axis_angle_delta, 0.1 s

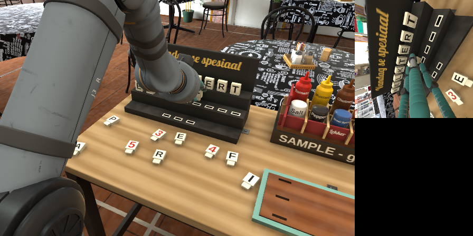R 799 -10 122, 82 2 -57, -28 -85 -44, 35. Base. Camera 153 -252 511, 74 35 -58, 43 -90 1

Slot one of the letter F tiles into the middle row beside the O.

position: 0.0 0.0 -0.4; rotation: 0.10 0.94 -0.32 0.1; gripper: 2.7
base: 0.0 0.0 0.0
